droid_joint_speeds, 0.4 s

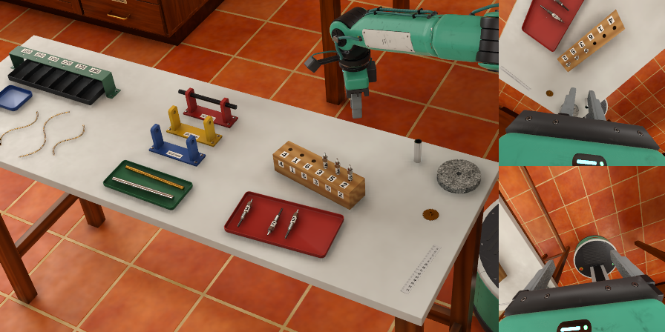R joints 108 6 -87 92 -72 94 -93, 491 96 267, 0 0 -100, 0 -100 0, 110. L joints 20 127 -29 119 119 -71 50, 359 546 223, -1 0 -100, 67 -75 0, 24. Torso joints 562. Camera -501 1694 1398, 54 -50 -68, -75 -65 -12

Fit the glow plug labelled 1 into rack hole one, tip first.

[0.00, 0.00, 0.00, 0.00, 0.00, 0.00, 0.00, 0.00, -0.16, -0.04, -0.11, -0.11, -0.05, 0.21, 0.56, 0.78, 0.000]
